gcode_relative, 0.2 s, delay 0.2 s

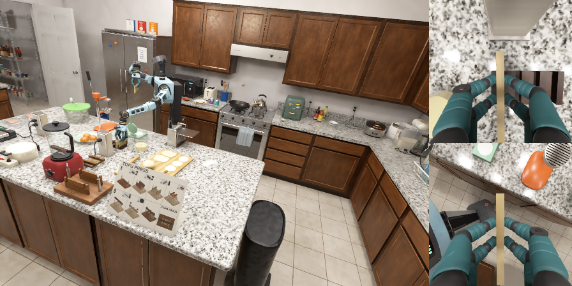R 317 -56 381, 8 24 -97, 94 -34 0, 6, tips 18 -11 130, 19 11 130, -19 11 130, -19 -11 130. L 545 597 76, 19 19 -96, 70 -71 0, 5, tips 19 10 130, 19 -11 130, -19 -10 131, -19 11 130. Base. Camera 661 2459 964, -43 -79 -43, -90 43 12

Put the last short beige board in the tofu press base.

T1 G91 G1 X0.0 Y0.0 Z0.0 A0.0 B0.0 C0.0 S0.0
T2 G91 G1 X-0.3 Y0.0 Z34.4 A0.0 B0.0 C0.0 S0.0
